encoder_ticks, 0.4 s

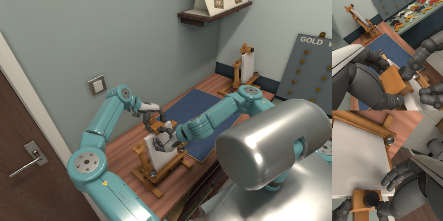R joints 100 14 -83 118 49 -77 -61, 487 68 1112, 97 16 -20, -26 55 -79, 30, tips 13 26 124, 24 71 125, 6 71 126. L joints 113 24 -96 68 132 -70 -32, 534 53 1117, -20 -5 -98, -23 97 0, 48, tips 16 -15 124, 24 -78 125, 6 -78 126. Torso joints 298. Base. Camera -17 299 1696, 68 -37 -64, -52 -85 -6
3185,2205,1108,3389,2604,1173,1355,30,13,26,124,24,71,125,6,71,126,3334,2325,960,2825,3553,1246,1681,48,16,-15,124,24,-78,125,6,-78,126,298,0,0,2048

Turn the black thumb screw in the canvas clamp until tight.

3199,2232,1083,3404,2623,1157,1303,34,14,21,124,23,71,125,7,71,126,3333,2326,961,2825,3553,1246,1679,33,19,-50,114,22,-60,122,6,-61,121,298,0,0,2048
